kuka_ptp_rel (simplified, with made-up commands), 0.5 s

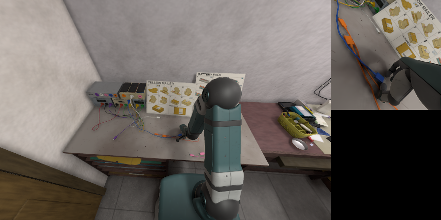R joints -7 33 140 -31 -8, 466 59 -2, 3 -8 -100, 97 23 1, 11, tips 18 28 106, 18 66 107, 6 43 74. Torso joints 626. Base. Camera 19 176 757, 68 3 -74, 4 -100 0

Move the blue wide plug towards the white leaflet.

PTP_REL {A1 -1.84, A2 0.73, A3 0.10, A4 -0.81, A5 0.09}
GRIP(3.7)
SET_thumb({thumb_x -0.1, thumb_y 5.1, thumb_z -0.1})
SET_index({index_x 0.0, index_y -6.8, index_z 0.0})
